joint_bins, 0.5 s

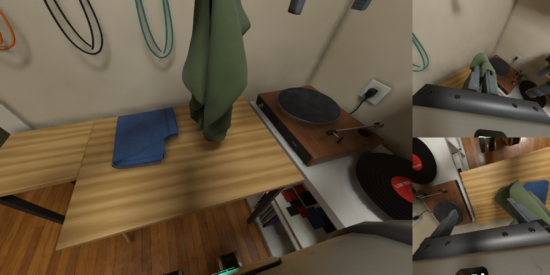R joints -16 136 42 93 -44 102 -148, 371 -283 1271, 0 0 -100, 0 100 0, 110. L joints 153 9 -127 93 -46 14 20, 492 -115 1325, 59 -68 -42, -75 -66 0, 9. Torso joints 441. Base. Head -14 49. Camera 116 -19 1311, 64 -16 -75, -25 -97 0

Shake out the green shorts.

128 128 128 128 128 128 128 255 128 128 128 128 128 128 128 12 128 128 128 128 128 128
